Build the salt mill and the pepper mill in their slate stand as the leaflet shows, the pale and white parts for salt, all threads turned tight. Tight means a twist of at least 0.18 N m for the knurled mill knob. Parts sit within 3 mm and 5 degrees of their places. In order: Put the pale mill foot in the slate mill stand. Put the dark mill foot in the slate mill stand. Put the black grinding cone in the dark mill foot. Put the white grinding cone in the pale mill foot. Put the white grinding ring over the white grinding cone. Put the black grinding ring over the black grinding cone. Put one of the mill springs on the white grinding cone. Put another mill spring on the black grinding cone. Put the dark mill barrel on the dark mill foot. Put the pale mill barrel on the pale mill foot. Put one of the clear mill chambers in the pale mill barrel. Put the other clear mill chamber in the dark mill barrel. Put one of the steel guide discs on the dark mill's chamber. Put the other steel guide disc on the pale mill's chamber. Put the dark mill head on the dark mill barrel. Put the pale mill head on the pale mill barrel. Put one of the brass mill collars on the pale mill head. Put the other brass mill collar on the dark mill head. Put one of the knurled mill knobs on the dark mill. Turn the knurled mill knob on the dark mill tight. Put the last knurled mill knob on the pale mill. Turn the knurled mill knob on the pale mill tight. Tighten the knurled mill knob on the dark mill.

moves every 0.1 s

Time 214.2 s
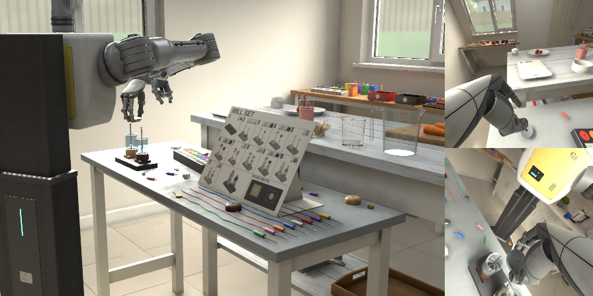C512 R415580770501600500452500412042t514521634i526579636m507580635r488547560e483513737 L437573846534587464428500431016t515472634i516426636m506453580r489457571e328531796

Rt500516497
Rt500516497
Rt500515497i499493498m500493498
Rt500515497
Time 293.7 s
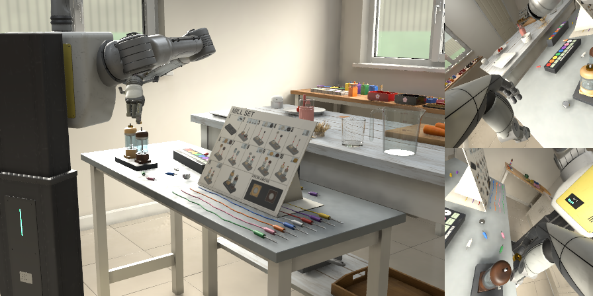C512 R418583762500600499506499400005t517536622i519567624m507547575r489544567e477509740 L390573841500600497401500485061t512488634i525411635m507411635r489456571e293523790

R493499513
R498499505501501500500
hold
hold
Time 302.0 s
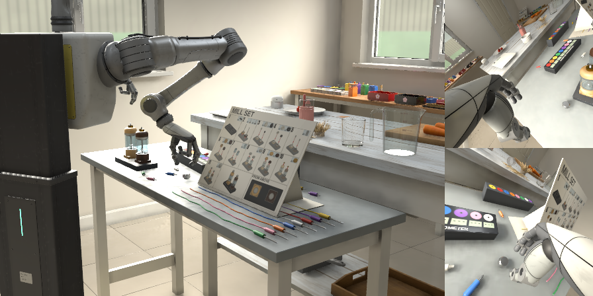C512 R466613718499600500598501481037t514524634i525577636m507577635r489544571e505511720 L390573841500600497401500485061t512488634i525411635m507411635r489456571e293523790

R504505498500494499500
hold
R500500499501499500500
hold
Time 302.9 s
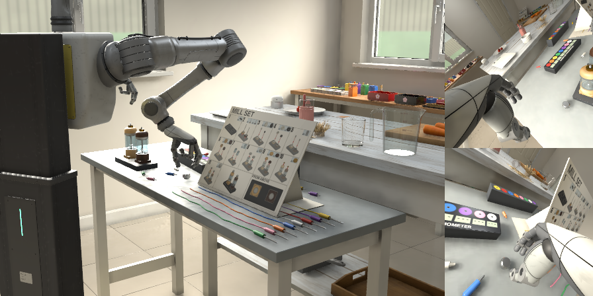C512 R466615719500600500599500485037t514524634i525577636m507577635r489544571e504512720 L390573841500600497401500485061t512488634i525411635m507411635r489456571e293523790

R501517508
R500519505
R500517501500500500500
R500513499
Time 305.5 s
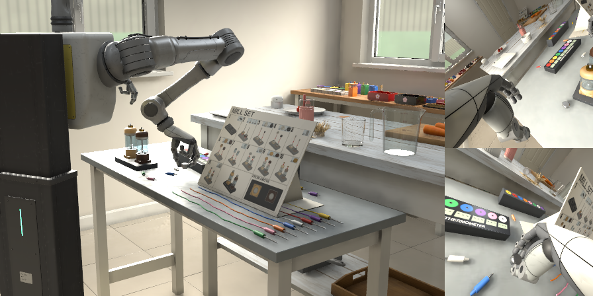C512 R465614724500600500600500500019t516532634i526568635m506568635r489545561e502511722 L390573840500600497401500485061t512488634i525411635m507411635r489456571e293523790

R484476521500480500500t501514496m500495498r499502499
R482474525500480500500t501514496
R482473527500480500500t501514496i498492498e482469508
R482472528501480500500t501514496
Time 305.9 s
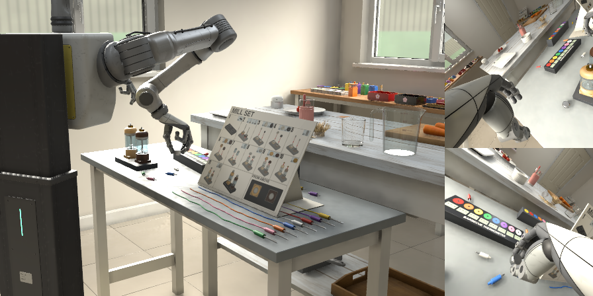C512 R458604734500600500597500525020t515532634i526568635m507568635r488547560e496499726 L390573841500600497401500485061t512488634i525411635m507411635r489456571e293524790

R483471528501480500500t501514496
R481470528500480500500t501514496i499491497
R478469528500481500500t500513496
R471469528500481501500t500513496
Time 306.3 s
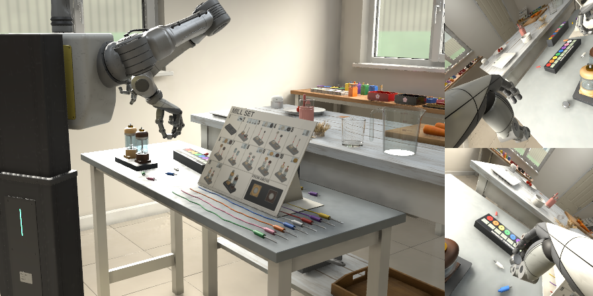C512 R448590748501600499584500555020t515532634i526568635m507568635r488547560e490485726 L390573841500600497401500485061t512488634i525411635m507411635r489456571e293524790

R465470528500482501500t500514496
R460473526501482500500t501515496
R459476524501483501500t501515496m500494498e476483507
R465484519500484501500t501515496
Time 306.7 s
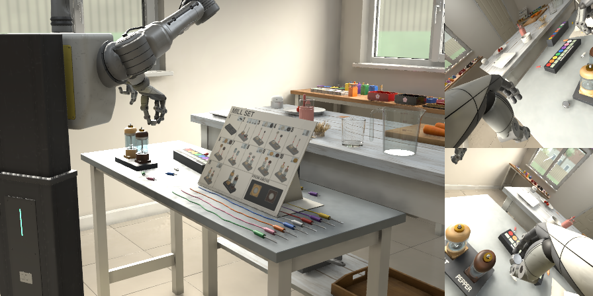C512 R431580760500600499567500575020t515532634i526568635m507568635r488547560e481476729 L390573841500600497401500485061t512488634i525411635m507411635r489456571e293524790

R474492514500486501500t501515496
R486498507501491501500t501515496
R495499502501496501500t501515496
R499499500t501515496
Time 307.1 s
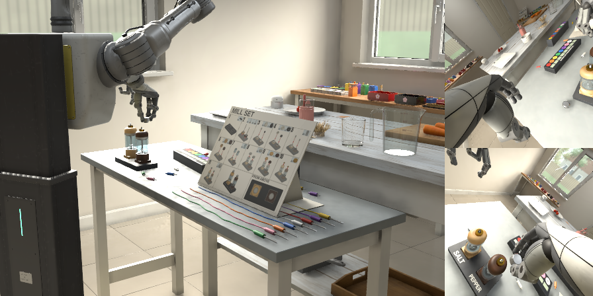C512 R426579763500600500558500582020t515532634i526568635m507568635r488547560e477475730 L390573841500600497401500485061t512488634i525411635m507411635r489456571e293524790

Rt501515496
R500499499500499500500t501515496
Rt501515496
Rt501514496
Rt501514496
Rt501514496
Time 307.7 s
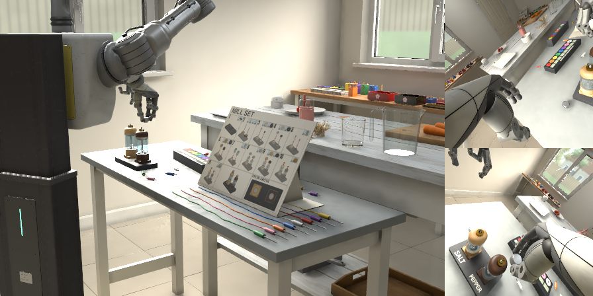C512 R426579763500600499557501582020t515532634i526568635m507568635r488547560e478475730 L390573841500600497401500485061t512488634i525411635m507411635r489456571e293524790

Rt501515496
R499500499t501514496m500495498
R492502502t501514496
R486505505t501514496
R488508505t501515496
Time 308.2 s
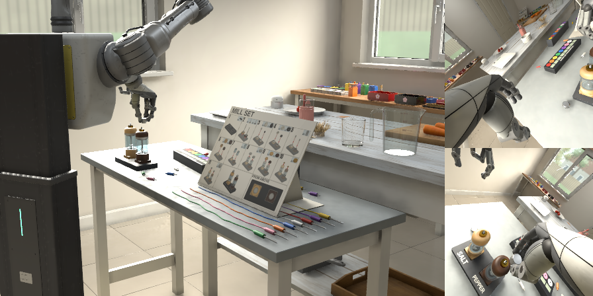C512 R424580764500600499557501582020t515532634i526568635m507568635r488547560e475476732 L390573841500600497401500485061t512488634i525411635m507411635r489456571e293524790

R495511502t501515496
R500511499t501514496
R501509498t501514496
R500505498t501515496
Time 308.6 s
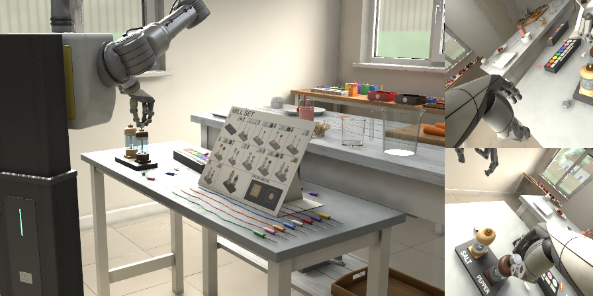C512 R421585765500600499557501582020t515532634i526568635m507568635r488547560e473480735 L390573841500600497401500485061t512488634i525411635m507411635r489456571e293524790

Rt501515496
Rt501515496
Rt501515496m500494498
Rt501515496i498491497
Rt501515496
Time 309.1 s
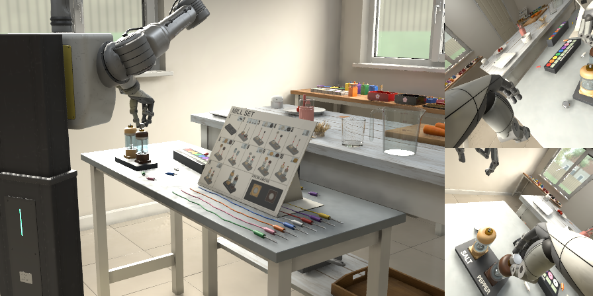C512 R421585765500600500557500582020t515532634i526568635m507568635r488547560e473480735 L390573841500600497401500485061t512488634i525411635m507411635r489456571e293524790

R501500498500504500500t501515496
R501500499500521500500t501514496m499495498
R500500499500540500500t501513496i499492498
R500501499500550500500t501513497e477519516
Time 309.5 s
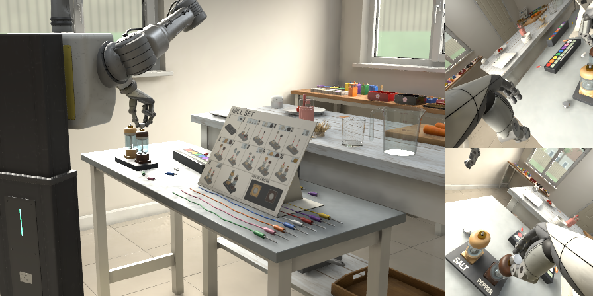C512 R421585765500600500578501562020t515531634i526568635m506568635r488547560e469483738 L390573840500600497401500485061t512488634i525411635m507411635r489456571e293524790

R500500499500553500500t501513497
R501500499500553500500t501512497m500496499
R502500498500553500500t501512497
R501500498500552500500t501512497i498493498
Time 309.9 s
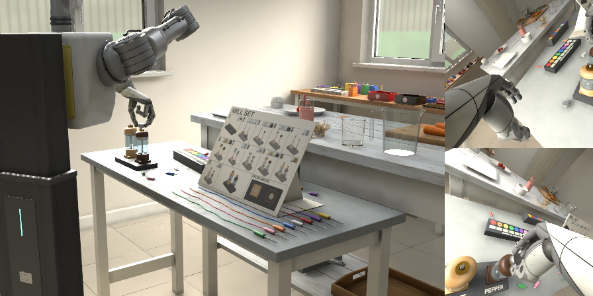C512 R421585765499600500600501491020t515531634i526568635m506568635r488547560e463492743 L390573841500600497401500485061t512488634i525411635m507411635r489456571e293523790

R501500499500552500500t501511497m500497499
R501501499500552500500t501511497
R501500498500553500500t501510497
R501500498500553500500t501510497e516519497
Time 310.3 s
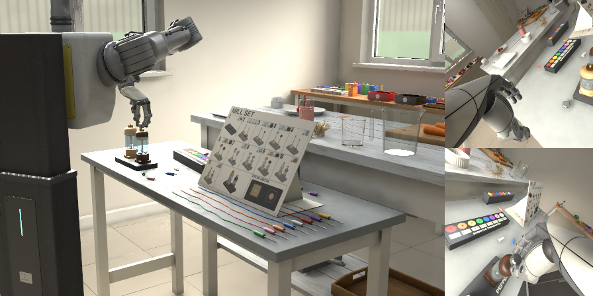C512 R421585765500600501566501425020t515531634i526568635m506568635r488547560e467501743 L390573841500600497401500485061t512488634i525411635m507411635r489456571e293523790

R501500499500552501500t501511497
R501500499500552501500t501512497
R501500499500553501500t501514497i499492498m500496499
R501500499500553501500t501514497
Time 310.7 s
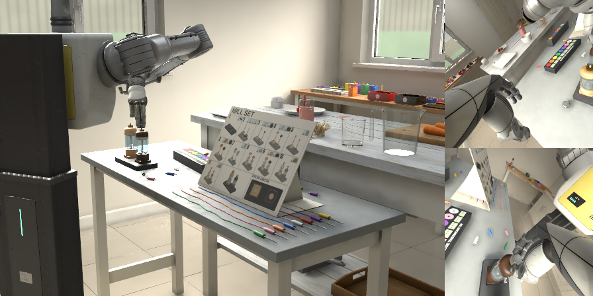C512 R421585765501600501497501400020t515531634i526568635m506568635r488547560e478507739 L390573841500600497401500485061t512488634i525411635m507411635r489456571e293523790

R502500498500553501500t501513497
R502500498500552501500t501512497
R502500498500553501500t500510497i499494498m500497498e537502474
R501500499500553501500t500509498m501498499
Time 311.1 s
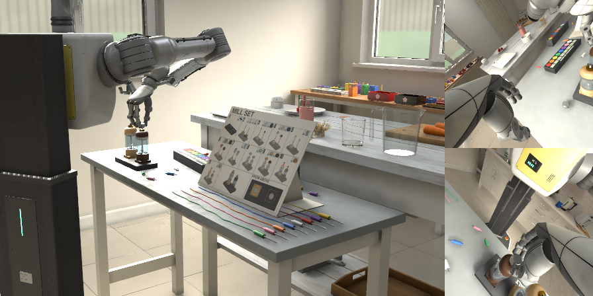C512 R421585765501600500429501430020t515531634i526568635m506567635r488547560e493509730 L390573841500600497401500485061t512488634i525411635m507411635r489456571e292524790

R501500499500549501500t500509498i499495498
R501500498500531501500t501511497i498494498
R501500498500513501500t501512497m500497499
Rt501513497
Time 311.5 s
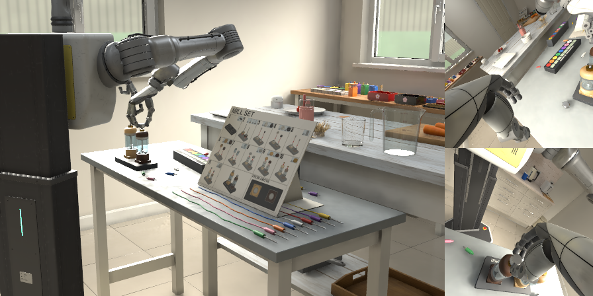C512 R421585765501600500405501469020t515531634i526568635m507568635r488547560e502507722 L390573840500600497401500485061t512488634i525411635m507411635r489456571e292524790

Rt501513496i499493498m500496498
Rt501513496i499492498
Rt501510498i499494499m500497499
Rt500503500i499498500m500499500
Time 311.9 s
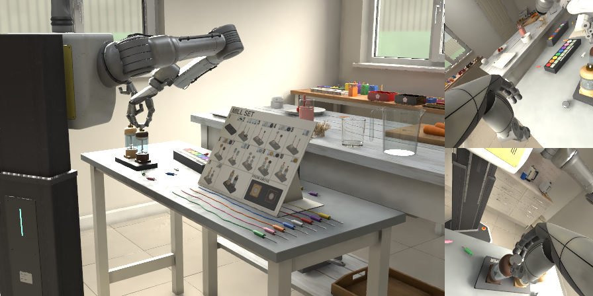C512 R421585765500600500405500470020t515531634i526568635m507568634r488547560e503507721 L390573841500600497401500485061t512488634i525411635m507411635r489456571e293524790

Rt500499500i500500499m500500501
Ri500501500m500501500
Rt500499500i500501500m500501500
Ri500502500m500502500
Rt500498500i500503500m500503500
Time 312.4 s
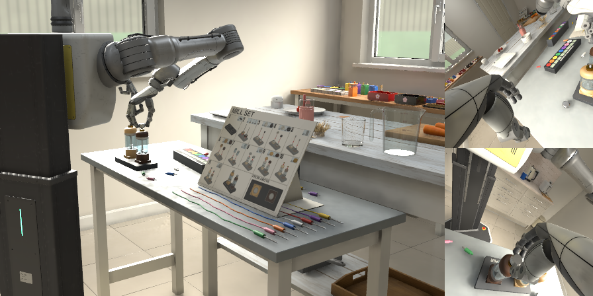C512 R421585765500600500405500470025t515529634i526570635m507570635r488547560e503507721 L390573841500600497401500485061t512488634i525411635m507411635r489456571e293524790

Rt500498500m500503500
Rt500499500
Ri500502500m500502500r500499503
R501499499500496500500r501497507
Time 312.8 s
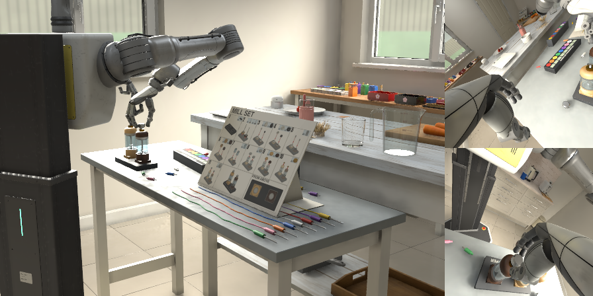C512 R421585765500600500405500469029t515527634i526573636m507573635r489546562e503507721 L390573841500600497401500485061t512488634i525411635m507411635r489456571e293524790

R501499499500477500500r501497507
R500500499501457500500r500498506
R499500499500446500500r500500504
R499499499500443499500r500500503
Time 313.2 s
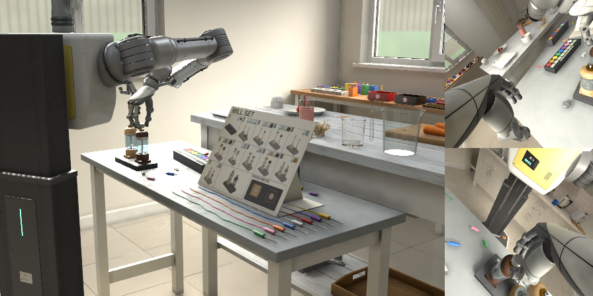C512 R422586765500600500432500427030t515527634i526574636m507574635r489543569e493510730 L390573841500600497401500485061t512488634i525411635m507411635r489456571e293524790

R499498499500443499500
R500498498500444499500
R500499498500444499500e458490521
R500499499500444499500
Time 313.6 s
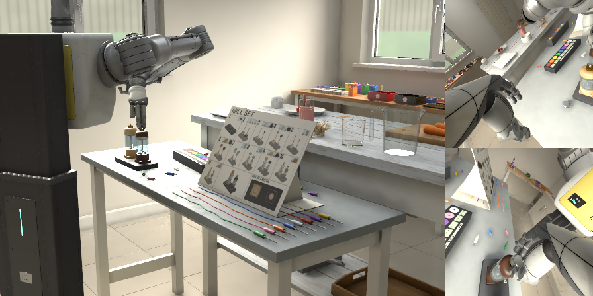C512 R421585765499600500518501402030t515527634i526574636m507574635r489543571e477507740 L390573841500600497401500485061t512488634i525411635m507411635r489456571e293523790

R500499499500444499500
R500499498500444499500
R501499498501443499500e477478505
R501499498501443499500
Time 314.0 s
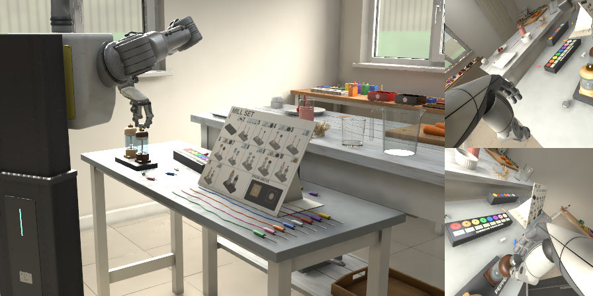C512 R421585765499600500584501446030t515527634i526574636m507574635r489543571e466500743 L390573841500600497401500485061t512488634i525411635m507411635r489456571e293523790

R500498499500444499500
R500498499500444499500
R501499499500444500500
R501499498501444500500
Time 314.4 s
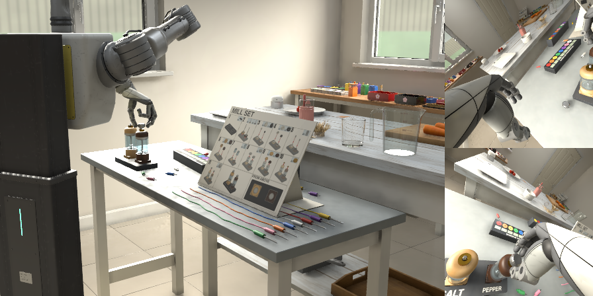C512 R421585765499600499597501525030t515527634i526574636m507574635r489543571e464490742 L390573841500600497401500485061t512488634i525411635m507411635r489456571e293524790

R501499498501444500500e515477487
R500498498500449500500
R500498498500467500500
R500499499
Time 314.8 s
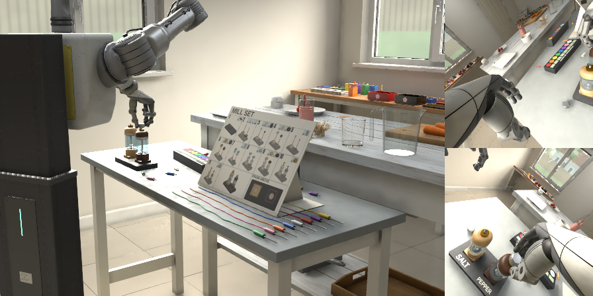C512 R421585765500600500566500575030t515527634i526574636m507574635r489543571e471482737 L390573840500600497401500485061t512488634i525411635m507411635r489456571e293524790

hold
hold
hold
Rt500502500i500498500m500499500
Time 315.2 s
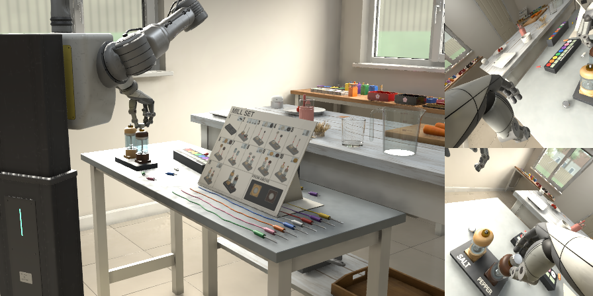C512 R421585765500600500566500575030t515527634i526574636m507574635r489543571e471482737 L389573841500600497401500485061t512488634i525411635m507411635r489456571e293524790

Rt501505500i500495500m500496500
Ri500495500m500496500
Rt500501500i500499500m500499500
Rt501510497i499495498m499496498r500500499
Rt501516495i499492497m499494497r500500497
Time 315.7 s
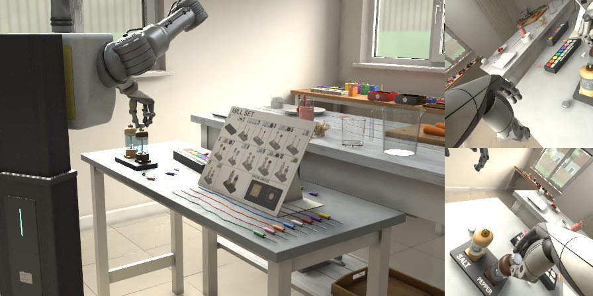C512 R421585765500600500566500575022t515531634i526570635m507570635r489543571e471482737 L390573841500600497401500485061t512488634i525411635m507411635r489456571e293524790

R501499499500503500500t501511497i499494498m500496499
R501499499500521500500t500512497i499493498m500496499r500500497
R500499499500540500500t501514496i498491498m500495499r500500497
R499499499500550500500t501517495i498490498m500494498r500500497
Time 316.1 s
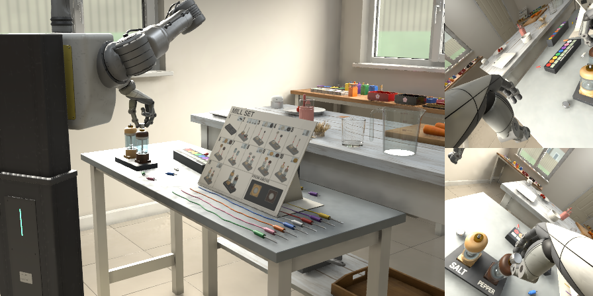C512 R421585765499600500585501553020t516533634i526570635m506569634r489544567e467485739 L390573840500600497401500485061t512488634i525411635m507411635r489456571e293524790

R500499499500552500500t501518494i498489497m500493497r500501497
R501499498500552500500t501519494i498488496m500493497r500501497
R501499498500552500500t501520493i498487496m500492497r500501497
R501499499500552500500t501519494i498488497r500501497e499521505
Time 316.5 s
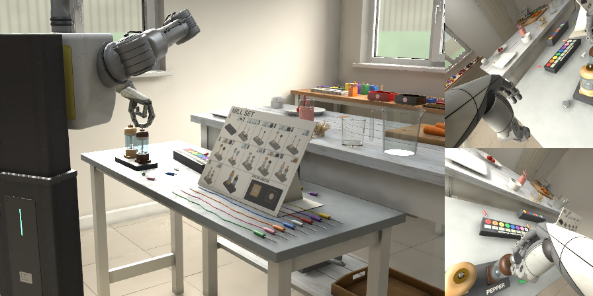C512 R421585765499600500598501479019t516533634i526569635m507568634r489545563e464495743 L390573841500600497401500485061t512488634i525411635m507411635r489456571e293524790

R501499499500551500500t501518495i498489497m500493498
R500499499500551500500t501517495m500494498r500501499
R501500498500551500500t500516495i498490497m500495498r500501499
R501500498500552500500t500514496i499492497
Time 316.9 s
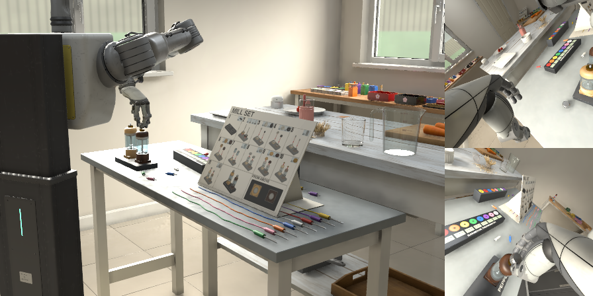C512 R421585765500600500565500424019t516533634i526569636m507568634r489546561e468503743 L390573841500600497401500485061t512488634i525411635m507411635r489456571e293524790

R502499499500552501500t500512497i499493498m500496499
R502499499500551501500t500511497m500497499
R502500498500551501500t500511497
R501500498501552500500t500510497e536508481
